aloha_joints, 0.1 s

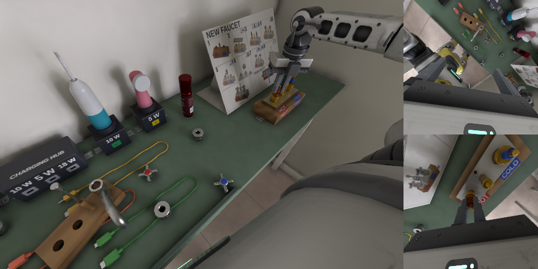R joints 97 80 -104 80 -87 83 30, 404 -535 112, 0 1 -100, -52 -86 -1, 13. L joints 151 22 -90 83 -32 115 -61, 260 71 528, 0 0 -100, 68 -73 0, 110. Torso joints 478. Base. Head -30 50. Camera 106 -38 465, 55 -32 -77, -51 -86 0
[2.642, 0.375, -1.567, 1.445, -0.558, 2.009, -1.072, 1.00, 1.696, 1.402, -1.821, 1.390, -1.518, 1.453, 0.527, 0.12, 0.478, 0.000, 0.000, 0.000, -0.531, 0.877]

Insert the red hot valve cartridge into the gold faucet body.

[2.639, 0.367, -1.569, 1.436, -0.560, 2.011, -1.075, 1.00, 1.661, 1.394, -1.834, 1.376, -1.511, 1.411, 0.519, 0.00, 0.478, 0.000, 0.000, 0.000, -0.532, 0.877]
